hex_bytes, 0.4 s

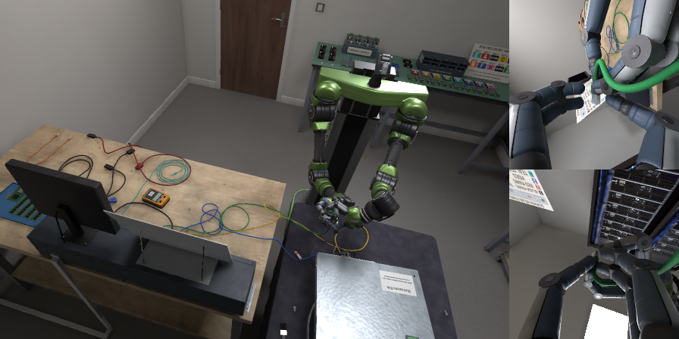R 373 964 727, -41 -43 -80, 82 21 -54, 3, tips 0 -7 144, 12 17 146, -12 9 145. L 361 948 709, -93 27 25, 14 88 -45, 27, tips 0 24 129, 12 -20 130, -12 -20 131. Base. Camera 2107, 6 70 71, 100 -8 0

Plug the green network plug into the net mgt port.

800800800800800800FFF8008008008008008008008008007FC8045A9800800800CC68007E180D800800800800800800800800800
